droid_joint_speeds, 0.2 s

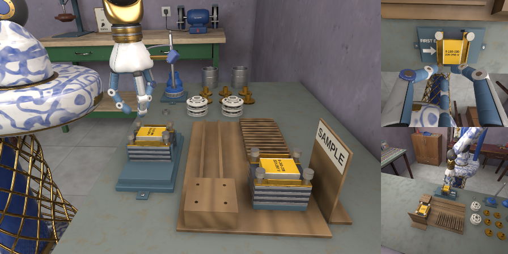R joints -45 37 -66 136 55 42 56, 368 -63 130, 0 0 -100, -48 -88 0, 31, tips 0 -23 147, 20 11 146, -20 12 146. Torso joints 576. Base. Camera 541 -579 355, -9 88 -47, 100 8 -3

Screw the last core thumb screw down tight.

[0.28, -0.37, 0.28, -0.12, -0.56, -0.15, -1.72, 0.78, 0.000, 0.000, 0.000, 0.000, 0.000, 0.000, 0.000, 0.000, 0.000, -0.003, 0.000, 0.000, 0.00]
